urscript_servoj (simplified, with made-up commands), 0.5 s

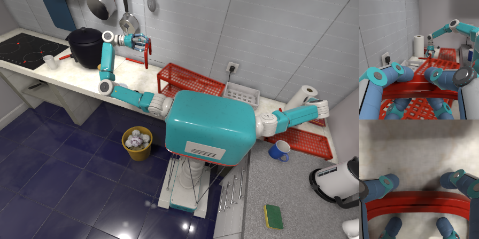R joints 80 82 -119 57 -50 59 119, 430 -668 18, 0 0 -100, 79 62 0, 61, tips 0 -37 123, 38 0 123, 0 38 123, -38 0 123. L joints 17 81 25 82 163 -90 82, 357 445 459, 17 -99 -1, -71 -13 69, 25, tips 0 17 122, 17 0 122, 0 -21 122, -20 0 123. Torso joints 417. Base. Camera -546 103 971, 62 6 -79, 21 -97 9
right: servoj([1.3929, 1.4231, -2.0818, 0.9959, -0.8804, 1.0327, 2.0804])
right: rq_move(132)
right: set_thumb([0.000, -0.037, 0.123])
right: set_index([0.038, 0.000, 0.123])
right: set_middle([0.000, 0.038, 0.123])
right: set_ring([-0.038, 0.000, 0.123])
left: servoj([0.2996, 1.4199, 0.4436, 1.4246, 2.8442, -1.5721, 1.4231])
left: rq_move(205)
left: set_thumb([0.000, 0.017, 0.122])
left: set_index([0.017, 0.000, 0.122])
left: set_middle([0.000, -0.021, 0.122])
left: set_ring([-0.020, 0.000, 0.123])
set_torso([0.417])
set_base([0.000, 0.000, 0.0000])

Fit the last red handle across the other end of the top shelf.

right: servoj([1.3841, 1.4208, -2.0810, 0.9984, -0.8786, 1.0223, 2.0808])
right: rq_move(165)
right: set_thumb([0.000, -0.028, 0.123])
right: set_index([0.027, 0.000, 0.123])
right: set_middle([0.000, 0.029, 0.123])
right: set_ring([-0.027, 0.000, 0.123])
left: rq_move(235)
left: set_thumb([-0.001, -0.012, 0.101])
left: set_index([-0.017, 0.004, 0.096])
left: set_middle([-0.005, 0.014, 0.098])
left: set_ring([0.020, 0.004, 0.092])
set_base([0.000, 0.000, -0.0001])
